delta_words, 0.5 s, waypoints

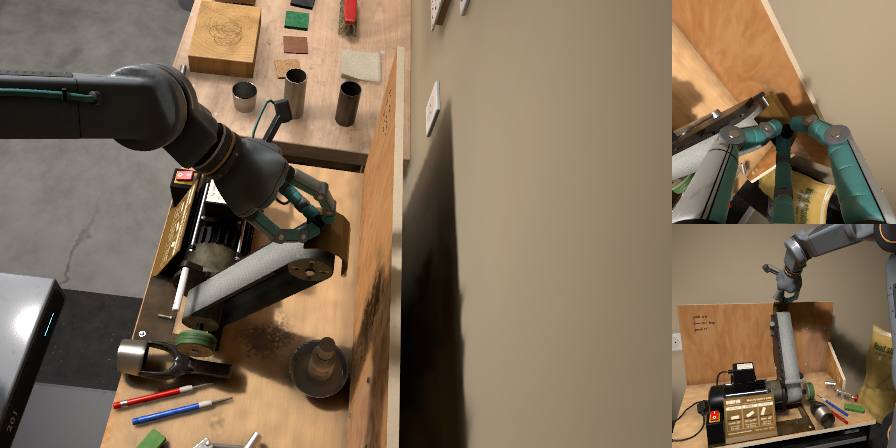R 50 619 414, 74 67 -5, 28 -37 -89, 10, tips 0 -11 145, 15 8 147, -10 5 146. Camera 1015, 10 83 55, 99 -12 0

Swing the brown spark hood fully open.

R right 47 up 14 near 3 tipleft 3 close 10t500509496i484492491m514496493
